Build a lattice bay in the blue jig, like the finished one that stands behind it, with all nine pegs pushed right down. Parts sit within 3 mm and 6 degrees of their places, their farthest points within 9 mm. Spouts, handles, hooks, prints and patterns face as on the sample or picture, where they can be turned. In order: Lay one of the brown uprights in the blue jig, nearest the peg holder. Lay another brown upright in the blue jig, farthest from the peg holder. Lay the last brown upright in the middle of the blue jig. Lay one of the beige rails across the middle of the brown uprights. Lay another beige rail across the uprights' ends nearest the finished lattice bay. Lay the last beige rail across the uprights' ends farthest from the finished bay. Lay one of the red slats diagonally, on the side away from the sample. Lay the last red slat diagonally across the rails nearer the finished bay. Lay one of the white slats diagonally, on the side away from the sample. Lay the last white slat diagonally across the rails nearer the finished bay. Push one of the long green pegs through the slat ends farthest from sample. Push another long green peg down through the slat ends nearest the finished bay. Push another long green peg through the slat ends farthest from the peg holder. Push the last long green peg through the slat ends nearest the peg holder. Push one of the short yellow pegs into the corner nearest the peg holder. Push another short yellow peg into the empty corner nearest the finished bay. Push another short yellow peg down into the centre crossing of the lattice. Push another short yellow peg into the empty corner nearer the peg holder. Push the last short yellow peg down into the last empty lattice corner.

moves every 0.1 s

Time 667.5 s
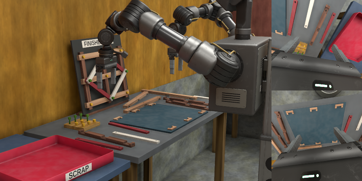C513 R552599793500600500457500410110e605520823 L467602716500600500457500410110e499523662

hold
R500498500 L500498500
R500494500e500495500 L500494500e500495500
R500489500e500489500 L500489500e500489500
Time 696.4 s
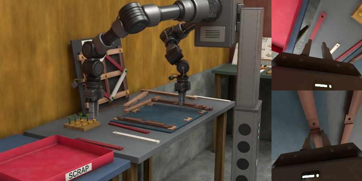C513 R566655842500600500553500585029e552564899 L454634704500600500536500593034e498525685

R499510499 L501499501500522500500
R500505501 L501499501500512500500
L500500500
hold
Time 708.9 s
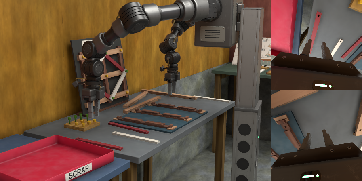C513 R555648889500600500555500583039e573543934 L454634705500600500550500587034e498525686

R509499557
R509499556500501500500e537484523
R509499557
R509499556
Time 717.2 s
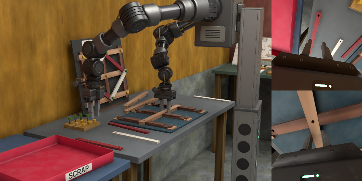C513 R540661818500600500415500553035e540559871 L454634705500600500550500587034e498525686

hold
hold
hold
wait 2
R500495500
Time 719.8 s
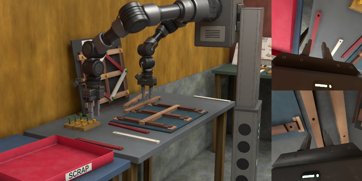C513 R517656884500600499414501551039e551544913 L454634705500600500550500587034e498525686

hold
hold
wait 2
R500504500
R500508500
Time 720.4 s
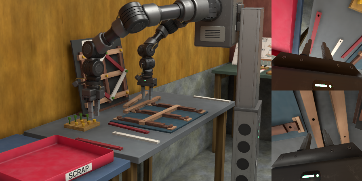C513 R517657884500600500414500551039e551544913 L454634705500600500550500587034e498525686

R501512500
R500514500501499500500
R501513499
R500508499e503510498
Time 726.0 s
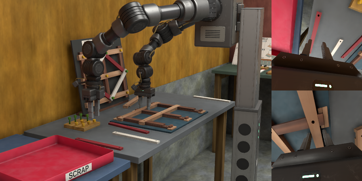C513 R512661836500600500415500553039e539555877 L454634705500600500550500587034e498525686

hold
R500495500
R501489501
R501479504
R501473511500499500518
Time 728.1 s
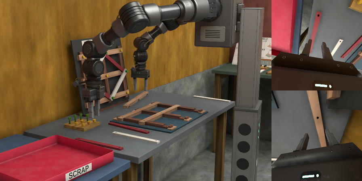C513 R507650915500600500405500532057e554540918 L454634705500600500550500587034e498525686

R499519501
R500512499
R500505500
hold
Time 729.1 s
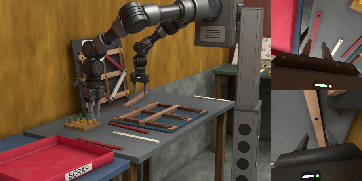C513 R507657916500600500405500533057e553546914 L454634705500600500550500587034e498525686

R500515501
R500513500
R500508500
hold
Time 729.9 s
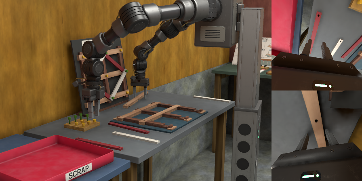C513 R507663916500600500405500532055e552551911 L454634705500600500550500587034e498525686

R500500500500500500460
R500500500500500500460
R500500500500500500466
hold
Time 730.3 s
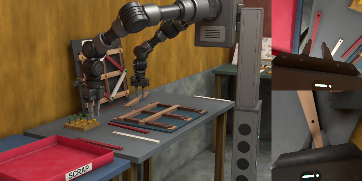C513 R506663916500600500405500533029e552551910 L454634705500600500550500587034e498525686

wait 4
R500495500
R501489499
R503481494
R508477485499501500500
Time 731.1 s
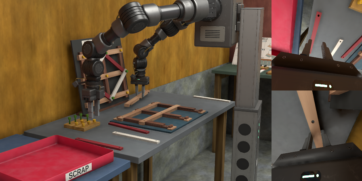C513 R507659915500600500405500532029e553547913 L454634705500600500550500587034e498525686

R515477472499502500500
R522483460500502500500
R525490453500502500500e504490508
R525493451499503500500
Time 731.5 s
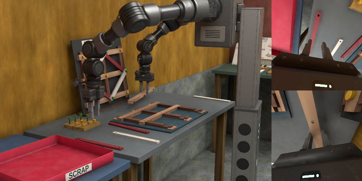C513 R515652900500600501406499535029e555540920 L454634705500600500550500587034e498525686

R526496449499503499500
R526497450499503499500
R526497451499503500500
R527496450
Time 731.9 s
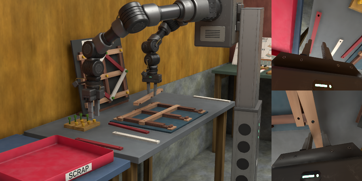C513 R526650880500600500408500540029e554542918 L454634705500600500550500587034e498525686

R526497450500502500500
R525497451500503500500
R526497451500503499500
R526497451500503499500
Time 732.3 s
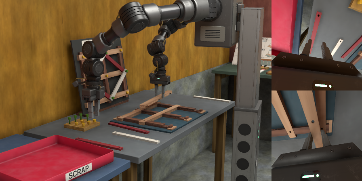C513 R537649859500600500410500543029e549546909 L454634705500600500550500587034e498525686

R526497450e483512465
R526496450499502500500e483511461
R527496450499503500500e485512459
R526497451500503500500e487514455
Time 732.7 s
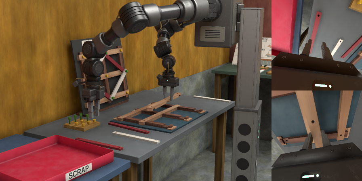C513 R548648839500600500412500547029e543551894 L454634705500600500550500587034e498525686

R526497451500503500500e488513450
R526497451e489510447
R526498451500502500500e488502440
R525500452500503500500e492501439
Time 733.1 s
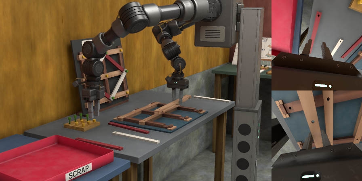C513 R559647819500600500413500550029e538555871 L454634705500600500550500587034e498525686

R523503456
R520507462499502500500
R515514473e511522475
R508517485e512522488
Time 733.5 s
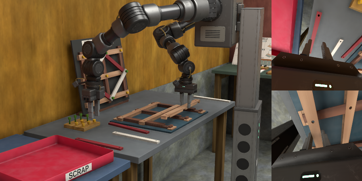C513 R567650803500600500415500552029e540560853 L454634704500600500550500587034e498525686

R504515494500501500500
R501510499
R500505500
hold
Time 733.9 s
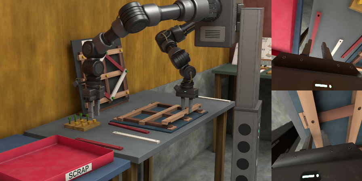C513 R568655801500600500415500553029e542565852 L454634705500600500550500587034e498525686

hold
hold
R500500501
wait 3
R500502500
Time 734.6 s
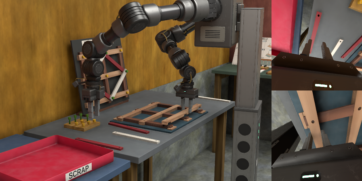C513 R568655801500600500415500553029e542565852 L454634705500600500550500587034e498525686

R500505500
R500508501
R501509500
R501509500
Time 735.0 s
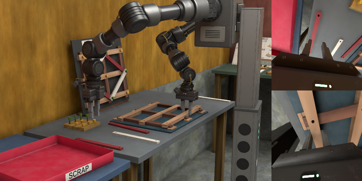C513 R568658801500600500415500553029e543567852 L454634705500600500550500587034e498525686

R500509501e507511505
R500507500e508512506
R500506500e507511506
hold
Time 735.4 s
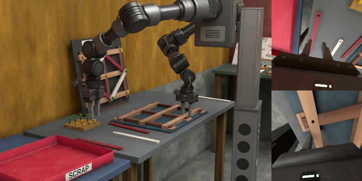C513 R568661801500600500415500553029e546571854 L454634705500600500550500587034e498525686

hold
R500503501
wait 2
R500502501500500500510
R501501500
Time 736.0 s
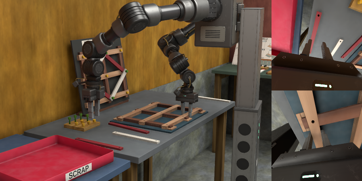C513 R568661801500600500415500553030e546571855 L454634705500600500550500587034e498525686

hold
R500499500
hold
hold
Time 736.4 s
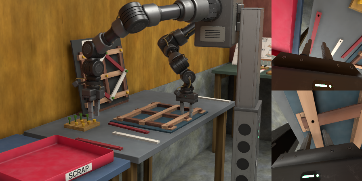C513 R568661801500600500415500553039e546571855 L454634705500600500550500587034e498525686

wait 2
R500495500 L499504500
R501488501 L497510500500501500500
R502478504500501500500 L493519501
R503471510500504500494e487479502 L489526502500501500500
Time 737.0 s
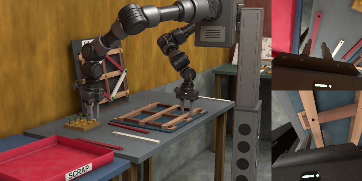C513 R568656802500600500416500554039e545569855 L452638704500600500551500586034e496528688

R507473526500510500500e482470511 L487533502500502500500
R512480543500515500500e487475526 L487535502e494534525
R516487553501518499500e495487539 L490531502500502501500
R517491555500519499500e497486540 L493524502
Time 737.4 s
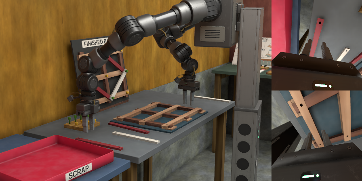C513 R572647817500600500427500569033e539559864 L447652705500600500553499585034e494540698

R518493556500520500500e500487543 L496516501
R517494556500520500500e506491549 L499511500
R517494554500520499500e514495555 L500505500500500500500
R517494554501520499500e519497561
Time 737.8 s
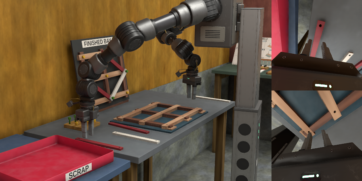C513 R579644840500600499450501586033e541555885 L446657705500600500553500585034e493545702

R517493555501520500500e529499568
R517493555500519500500e540495573
R517493555500519500500e551490579 L500499500
R517494555500520500500e570490581
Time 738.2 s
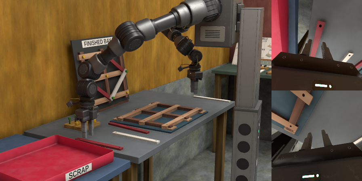C513 R586641862500600500476501597033e557553915 L446657705500600500553500585034e493545702

R517494555500520500500e584485577
R518494556500520500500e593477568
R518493556500519500500e596470555
R517493555500520500500
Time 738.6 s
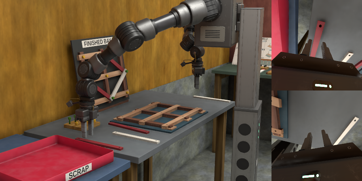C513 R593638885500600499504501600033e593544944 L446657706500600500553500585034e493545702

R517493555501520500500
R516493555501520500500
R516494550500518500500
R514494545500516500500
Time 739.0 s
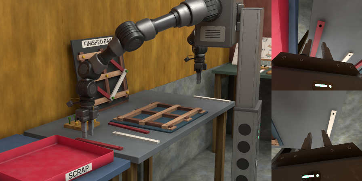C513 R599636908500600500532500595033e627532952 L446657705500600500553500585034e493545702

R511495537500513500500
R508496529500511500500
R506498519500508500500
R504498512
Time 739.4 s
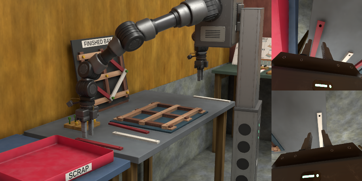C513 R603634920500600499547501588033e641526951 L446657705500600500553500585034e493545702

R502499506501502500500
hold
hold
hold
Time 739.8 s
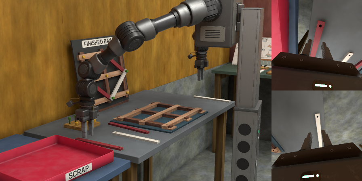C513 R603634922500600500548500588033e643526951 L446657705500600500553500585034e493545702

L500503500
L500507500
L500513500
L500516500
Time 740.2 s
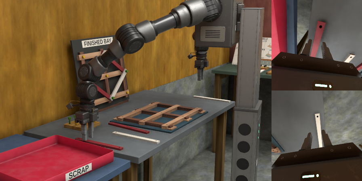C513 R603634922500600500548500588033e643526951 L446661705500600500553500585034e493548704

L501513499
L500508500
L500504500
hold
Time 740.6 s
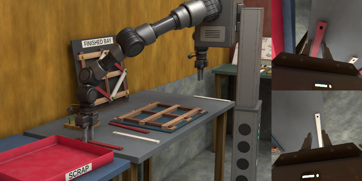C513 R603634922500600500548500588033e643526951 L446664705500600500553500585034e494552707

hold
L500499500500500500466
hold
hold
hold
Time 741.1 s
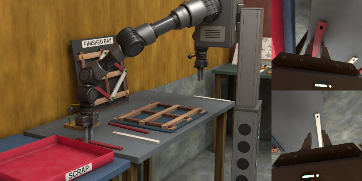C513 R603634922500600500548500588033e642526951 L446664705500600500553500585023e494552707

hold
hold
L500495500
L501488501
L507480506500497500500
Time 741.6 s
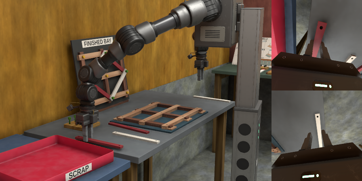C513 R603634922500600500548500588033e643526951 L446661706500600500553500585022e494550705

L516475514500494500500
L528477524500490500500
L537482534500488499500
R500500500 L542489538500486499500
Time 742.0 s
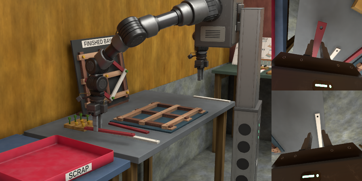C513 R603634922500600500548500588033e642526951 L458652717500600500540500592022e496540694

L543493540500485499500
L544496540500485499500
L544496541500485499500
L545496541501484500500e498505507
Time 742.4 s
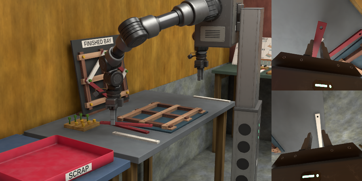C513 R603634922500600500548500588033e642526951 L476650734500600500518500598022e497540692

L545496540500484500500
L544496540500485499500
L543496540500485499500
L543496539500485499500
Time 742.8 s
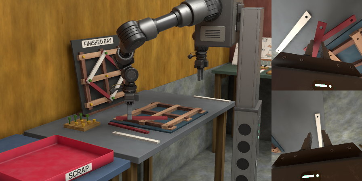C513 R603634922500600500548500588033e642526951 L494648750500600500496500600022e495544698

L544496539500484500500
L544497540500484500500e491516539
L544498540500485500500e492517545
L540501537500486499500e495518546
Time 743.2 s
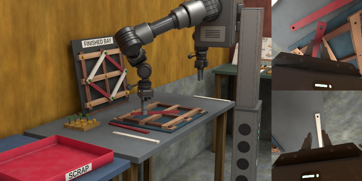C513 R603634922500600500548500588033e642526951 L512647767500600500475500597022e492551713

L536506533500487499500e499519543
L527514523500490499500
L516518514500494500500
L508516506500497500500
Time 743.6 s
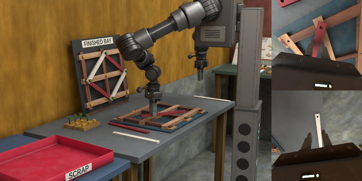C513 R603634922500600500548500588033e642526951 L522653776500600499463501593022e492559727

L502511502
L500506500
hold
hold
hold
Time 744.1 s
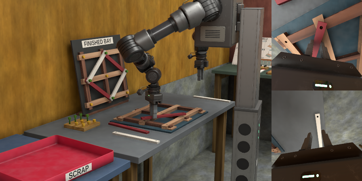C513 R603634922500600500548500588033e642526951 L522655776500600500463500593022e493561728

hold
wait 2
L500502500
L500504500
L500505500
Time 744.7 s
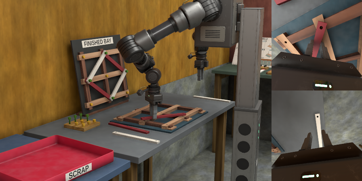C513 R603634922500600500548500588033e642526951 L522656776500600500463500593022e494562728

L500504500
hold
L501501499500500500511
hold
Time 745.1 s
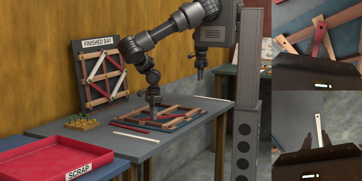C513 R603634922500600500548500588033e642526951 L522657776500600500463500593022e494563727

hold
L500500500
hold
hold
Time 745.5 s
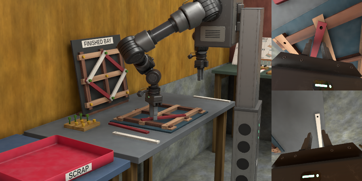C513 R603634922500600500548500588033e642526951 L522657776500600500463500593033e494563727

hold
hold
L500495500
L499489500
L496480499500503500500
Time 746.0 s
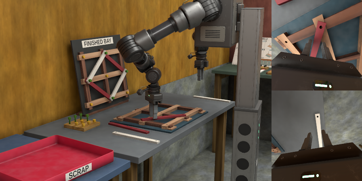C513 R603634922500600500548500588033e642526951 L522654776500600500463500593033e494561728

L491475498500506500500
L483479497500512500500
L476487495500517500500
L473494494500519500500
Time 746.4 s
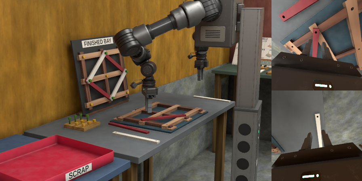C513 R603634922500600500548500588033e642526951 L514647775500600500482500598033e490554725

L472499494500519500500
L472501494500520500500
L473501494500520500500
L472501494500520500500e497488492
